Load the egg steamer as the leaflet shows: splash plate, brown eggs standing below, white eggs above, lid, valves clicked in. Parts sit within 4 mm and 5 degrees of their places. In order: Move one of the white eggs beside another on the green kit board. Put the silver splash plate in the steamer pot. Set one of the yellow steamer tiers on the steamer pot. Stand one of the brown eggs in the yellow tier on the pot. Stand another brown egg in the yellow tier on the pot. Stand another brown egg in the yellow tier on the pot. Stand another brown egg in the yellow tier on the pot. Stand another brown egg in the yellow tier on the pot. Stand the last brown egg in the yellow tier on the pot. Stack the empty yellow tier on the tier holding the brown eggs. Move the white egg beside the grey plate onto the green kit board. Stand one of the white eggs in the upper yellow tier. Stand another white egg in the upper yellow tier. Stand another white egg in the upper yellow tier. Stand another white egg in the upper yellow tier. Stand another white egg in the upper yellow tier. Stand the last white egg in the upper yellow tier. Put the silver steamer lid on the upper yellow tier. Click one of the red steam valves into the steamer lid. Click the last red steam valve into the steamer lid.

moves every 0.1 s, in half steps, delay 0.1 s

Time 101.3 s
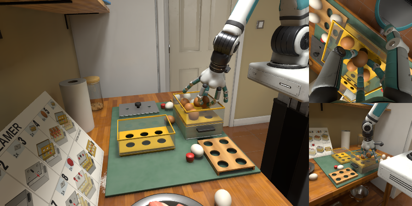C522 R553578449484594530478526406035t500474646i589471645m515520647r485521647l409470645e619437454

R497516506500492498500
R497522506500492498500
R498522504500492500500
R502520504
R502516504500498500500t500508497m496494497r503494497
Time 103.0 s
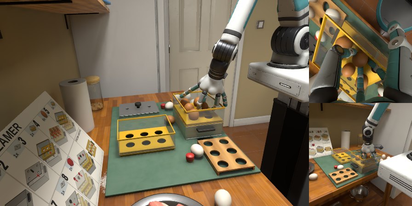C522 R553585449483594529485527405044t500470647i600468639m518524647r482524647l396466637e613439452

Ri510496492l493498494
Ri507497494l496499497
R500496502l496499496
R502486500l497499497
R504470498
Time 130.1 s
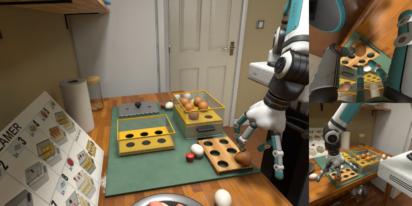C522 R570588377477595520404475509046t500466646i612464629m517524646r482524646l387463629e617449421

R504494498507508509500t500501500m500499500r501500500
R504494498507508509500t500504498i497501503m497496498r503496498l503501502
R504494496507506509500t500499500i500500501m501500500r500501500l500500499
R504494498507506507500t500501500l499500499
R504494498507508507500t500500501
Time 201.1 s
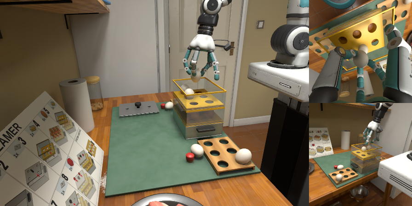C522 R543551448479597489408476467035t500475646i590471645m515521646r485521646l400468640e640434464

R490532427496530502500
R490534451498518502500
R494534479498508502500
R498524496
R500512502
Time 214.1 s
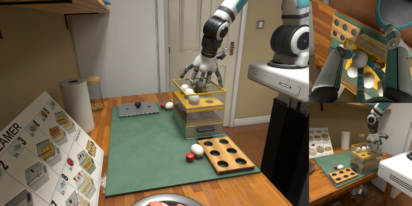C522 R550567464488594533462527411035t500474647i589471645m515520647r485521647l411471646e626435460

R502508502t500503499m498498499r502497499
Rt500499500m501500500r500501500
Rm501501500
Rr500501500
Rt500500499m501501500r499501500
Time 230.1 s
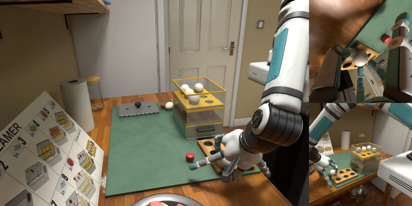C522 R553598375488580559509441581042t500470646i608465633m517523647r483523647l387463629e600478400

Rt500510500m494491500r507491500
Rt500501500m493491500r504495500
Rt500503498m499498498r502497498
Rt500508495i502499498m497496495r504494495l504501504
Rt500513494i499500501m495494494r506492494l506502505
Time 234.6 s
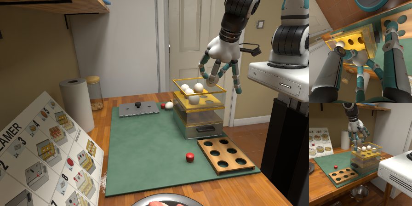C522 R553547425488591540414511451034t500474646i595469643m514520646r485520647l411471645e628435454

R501508538501466486500
R503510536501466486500
R503512536501466486500
R501512536501466488500
R501512536501466488500
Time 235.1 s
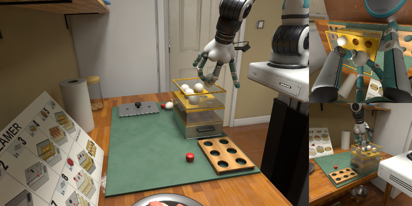C522 R553550435488592537437521425034t500474646i595469643m514520646r485520647l411471645e631435457

R501512536501466486500
R501512536501466486500
R503512536501466486500
R503512536501468488500
R501516534501470490500
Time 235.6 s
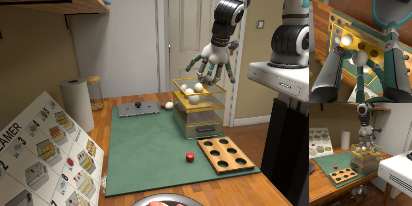C522 R553554444489594534468528410034t500474646i595469643m514520646r485520647l411471645e633434460

R500524526501480492500
R498530518500490496500
R499524510500496498500
R502512504
R502504502
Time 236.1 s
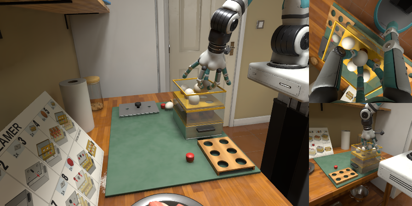C522 R553561448489594533479530407034t500474646i595469643m514520646r485520647l411471645e630435459

hold
hold
R500508504
R498520504
R498524504502500500500
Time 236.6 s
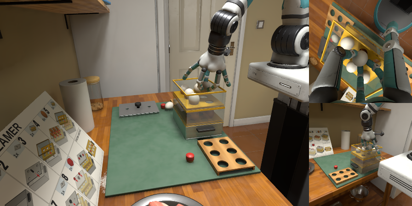C522 R553563448489594533478530407034t500474646i595469643m514520646r485520647l411471645e628435458

R498520504
R500518504
R502514504t500508496i504499498m497495498r505492496
R502508504t500503499i501500499m499498499r502497499
Rt500499500i499500500m500501500r500501500
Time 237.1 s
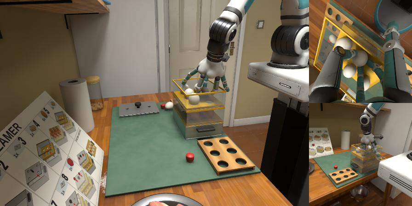C522 R552568449489594534478531407035t500474646i596469642m514520646r485520647l411471645e624436456

Ri499500501m500501500
Rm500501500r499501500
Rt500499500m501501500r499501500
Rt500497500i502499499m503504500r498503500l496499498
Ri503499498m502503500
Ri504499497l494498497
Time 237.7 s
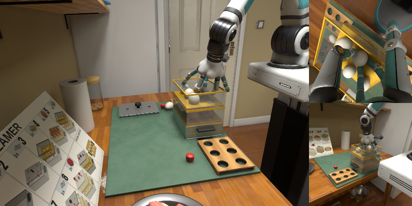C522 R552568449489594534478531407043t500470647i597468642m516523646r482523647l409470644e624436456

Rt500501500i507498495m501501500l488496492
Rt500501500i512496491l486495491
Ri510497492l486495490
Ri505498496l490497492
Ri504499497l494498494
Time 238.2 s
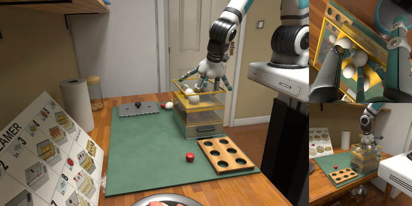C522 R552568449489594534478531407044t500470647i605466636m517524647r482524647l392465633e624436456

Rl496499496
R502496502
R502484500i504499497
R502470498
R502456496i504499496
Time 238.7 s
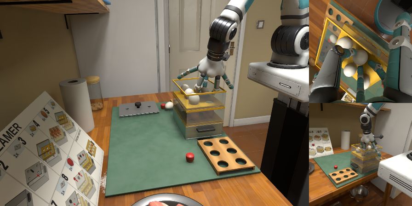C522 R552565448489594534479531407044t500470647i609465632m517524647r482524647l388464629e626435457

R505444494i503499497l499500500
R504438496
R502436500
R500448502
R500464504
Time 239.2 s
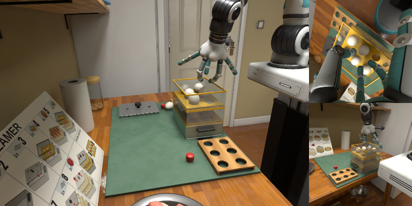C522 R553549447489594533478530407044t500470647i612464630m517524647r482524647l387463629e637434462

R502482504
hold
R500498502
hold
Rt500499500
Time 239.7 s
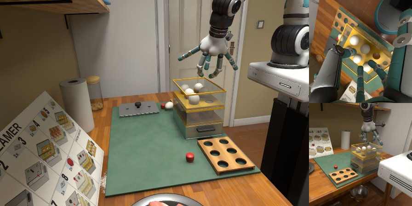C522 R553547447489594534478531407044t500470647i612464630m517524647r482524647l387463629e638434462

Rt500491503i497501503m505507503r495507502l504501503
Rt500472506i488503509m517523506r484522505l512504510
Rt500454503i479506514m528538503r473538502l521507514
Rt500454498i477507514m530541497r471541497l523507514
Rt500465494m521529494r479529494
Ri491503504r489515495
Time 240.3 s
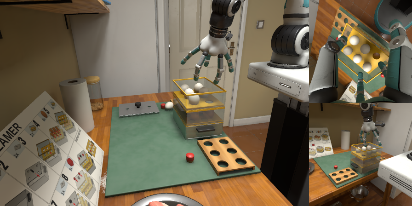C522 R553547447489594534478531407141t500421650i591470644m546563650r454563650l409470644e638434462

hold
Rt500498499
R500500504t500501500
R494500518498498500500t500501500
R485498533
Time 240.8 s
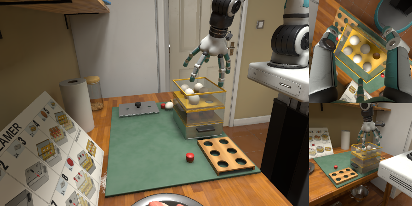C522 R552547448489594533479531407158t500410647i585472646m553573647r447572646l414472647e638434463

R473498556496500498500
R463498575494500497500
R458498587494500497500
R458500591494500497500
R456498595494498497500
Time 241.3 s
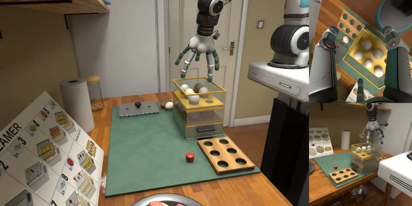C522 R543547466491595529480526406158t500410647i585472646m553573647r447572646l414472647e633434463

R454498594496498498500
R454498592496500498500
R456502593494500497500
R456510591494498497500
R458522587496498500500
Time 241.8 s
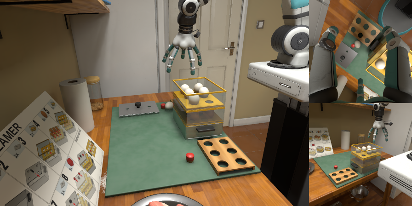C522 R530547491494597522482521404158t500410647i585472646m553573647r447572646l414472647e620436468

R463542579496500500500
R468560569496500498500
R471572562496500498500
R473576558496500500500
R473578558496498500500
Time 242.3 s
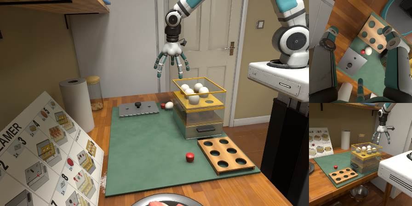C522 R520563511497598517483517403158t500410647i585472646m553573647r447572646l414472647e601445477

R473578556496498500500
R476574550498500500500
R480568544498500500500
R488554527
R495538512
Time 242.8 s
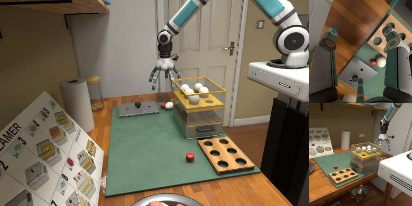C522 R513583525498599514484513402158t500410647i585472646m553573647r447572646l414472647e587457487

R502520502
R504510498500500500500
hold
hold
hold
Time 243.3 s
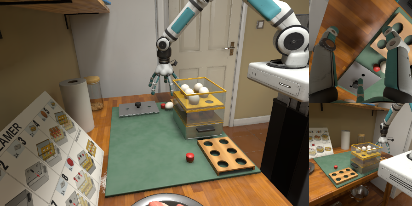C522 R513588526498599514484513402158t500410647i585472646m553573647r447572646l414472647e585458488

R502498500
hold
R502498498
hold
R502498498
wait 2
R502512498
R502528498
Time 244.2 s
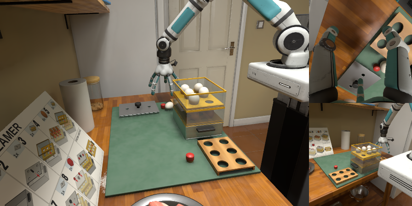C522 R513589525498599514484513402158t500410647i585472646m553573647r447572646l414472647e585459488

R500538500
R500538500
R500530498
R500522498
R499512494
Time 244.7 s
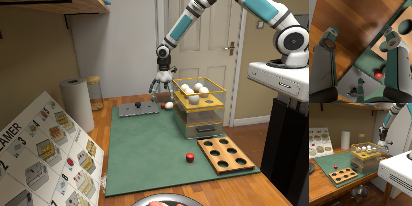C522 R512598525498599514484513402158t500410647i585472646m553573647r447572646l414472647e580464490

R495504486500500502500
R492498481
R492498481
R491498483
R491498483
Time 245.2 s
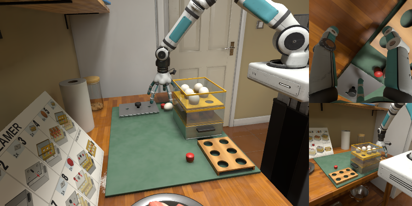C522 R510599521498599514484513402158t500410647i585472646m553573647r447572646l414472647e579464488

R492498481
R492498481
R491498483
R493498483
R492498481
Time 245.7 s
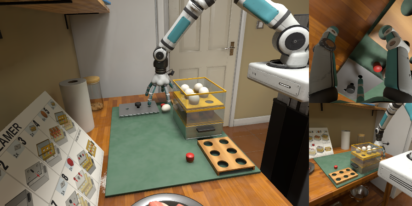C522 R507599516498599514484513402158t500410647i585472646m553573647r447572646l414472647e578465485

R492498481
R492498481
R491498483
R493498483
R495496484
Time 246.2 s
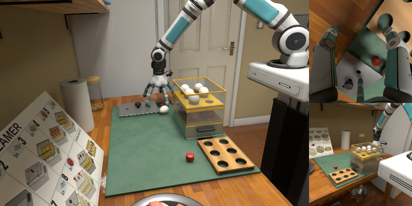C522 R504599511498599514484513402158t500410647i585472646m553573647r447572646l414472647e576466483

R499494492
R502492500
hold
hold
hold
R502488500
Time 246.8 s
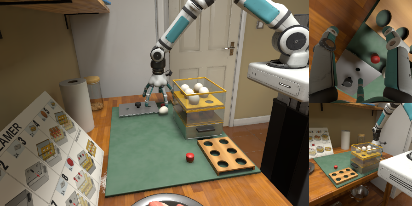C522 R504598510498599514484513402158t500410647i585472646m553573647r447572646l414472647e577465482

R502476500
R502470500
R502470498
R503472494498498502500
R505476490496494502500t500502500i498501500m499499500r501498500l502501500
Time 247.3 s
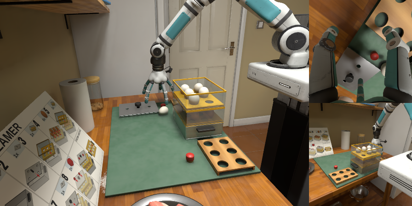C522 R504592510497599513484513402158t500410647i585472646m553573647r447572646l414472647e580461481

R507484489496492502500t500505500i494502500m497496500r503495500l505502500
R507490489496492504500t500508500i492503500m495493500r505493500l508503500
R507496489496492504500t500510500i491503500m494492500r506492500l509503500
R507496489496492504500t500510500i490503500m494492500r506492500l510503500
R505496486496494504500t500507500i490503500m494491500r506492500l510503500
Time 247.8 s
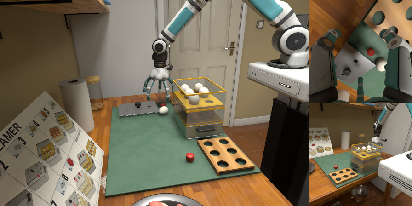C522 R505589506494599509491509401143t500420647i575475647m547564647r453564647l424475647e583458481

R505496488496494504500t500506500i489504500m494491500r507491500l510503500
R507498487494492503500t500505500i489504500m494491500r507491500l510503500
R509498487494492503500t500506500i489504500m493491500r507491500l510503500
R507496489496492504500t500507500i489504500m493491500r507491500l510503500
R505496488496492504500t500508500i489503500m493491500r507491500l510503500
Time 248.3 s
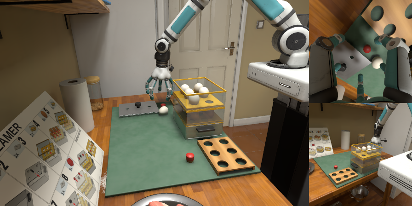C522 R506589502490599504498504400114t500431647i559481647m537551647r463551647l439480647e585456480

R507498489496492504500t500509500i489503500m493491500r507490500l510504500
R507498489496492504500t500509500i489504500m493491500r507490500l511504500
R507496487496492504500t500509500i489504500m493491500r507490500l511504500
R507496487496492504500t500509500i489504500m493490500r507490500l511504500
R507496487494492503500t500509500i495501500m496494500r503496500l511504500
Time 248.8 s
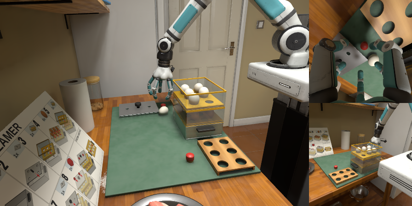C522 R508588498486599499506500400079t500446647i542487647m526537647r474535647l456486647e587455480

R507498489494492503500t500510500i495501500m497495500r503496500l506502500
R507498489496492504500t500511500i497501500m498497500l505501500
R507498487496492504500t500505500i499500500m499499500r501499500l502500500
R505496486496492504500t500504498i493502498m496494498r504494498l507502498
R505496488496494504500t500503500i499501500m499499500r501499500l501500500
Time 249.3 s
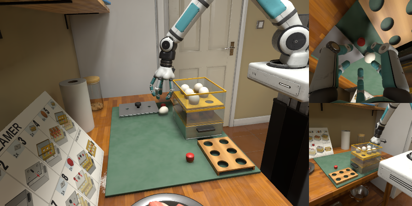C522 R509588495484598493513496401065t500457647i537488647m523532647r477532647l463488647e588453480

R507498489494494503500t500502500i499501500m499499500r501499500l501501500
R507498489494492503500t500505499i495502498m497495498r503496498l505502498
R507496489496492504500t500502500i501499500m501501500r499501500l498500500
R507496487496492504500t500502500l498499500
R507498487496492504500
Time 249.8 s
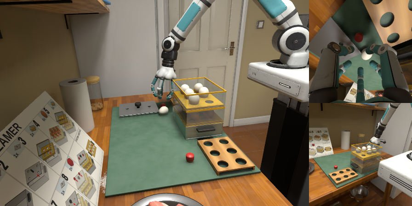C522 R510587491481597488520492402056t500462646i533489645m521528646r479528645l467489646e590452480

R507498489496492504500
R507496489494492503500
R507496487494492503500
R505498486496492504500
R505502486496492502500
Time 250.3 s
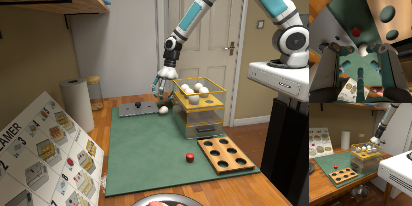C522 R511587487479596482528488405060t500462646i536488646m522530646r478530646l464488646e591452480

R505512488496494502500
R503520490496496502500
R501518494498496502500
R500510498
hold
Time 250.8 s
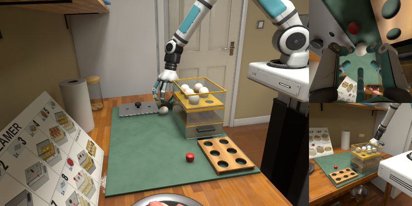C522 R512591485479595478533486407060t500462646i536488646m522531646r478530646l464488646e588454480

hold
hold
R500512498
R496526496
R494536495
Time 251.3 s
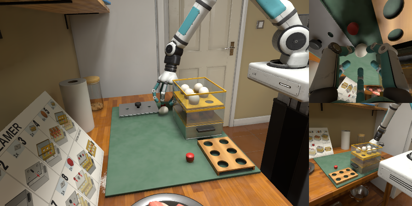C522 R511594484479595478533486407060t500462646i536488646m522531646r478530646l464488646e586455480

R496538496
R498536496
R498526498502502502500
R500512498
hold
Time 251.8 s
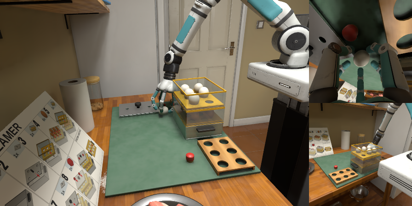C522 R510603483478595479533487406060t500462646i536488646m522531646r478530646l464488646e581460481

hold
Rt500501500i500501500m499499500r500499500l501500500
Rt500505500i496502500m497496500r503496500l505502500
Rt500508500i493503500m495493500r505494500l508503500
Rt500510500i490503500m494492500r506492500l510503500
Rt500511500i489503500m493491500r507491500l511503500
